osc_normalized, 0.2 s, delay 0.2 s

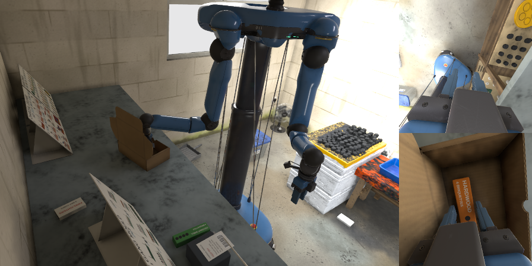R 85 -605 887, -21 -22 -95, -73 69 0, 48. L 468 131 936, 0 0 -100, 53 -85 -1, 36. Base. Camera 1266 -394 1739, -85 8 -52, 4 100 8

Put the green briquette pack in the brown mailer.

[0.002, 0.003, 0.135, 0.000, 0.000, 0.000, -0.01, 0.000, 0.000, 0.000, 0.000, 0.000, 0.000, 0.23, 0.000, 0.000, 0.000]
